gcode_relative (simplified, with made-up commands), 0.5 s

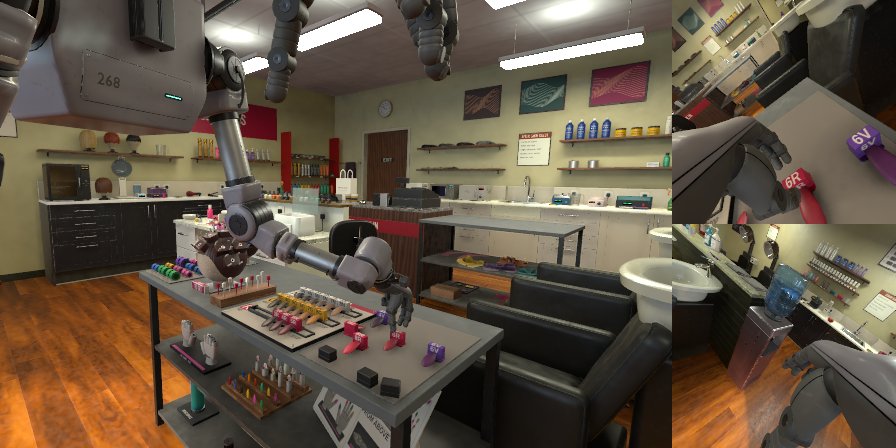R 541 -209 504, 6 12 -99, 100 3 7, 96, tips 15 -12 123, 26 105 124, 5 106 125, -16 106 122, -40 102 103. L 429 436 58, 0 1 -100, -29 -96 0, 32, tips 15 -23 124, 23 -70 126, 5 -70 125, -11 -40 66, -27 -38 59. Base. Camera 639 -451 431, -40 91 -13, 91 41 1

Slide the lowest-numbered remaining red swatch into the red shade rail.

T2 G91 G1 X0.7 Y0.2 Z-9.9 A-0.5 B-0.5 C0.0 S25.4
T2 M100 (thumb) 0.0 -4.1 0.0
T2 M100 (index) -0.6 5.0 0.0
T2 M100 (middle) 0.0 4.9 0.0
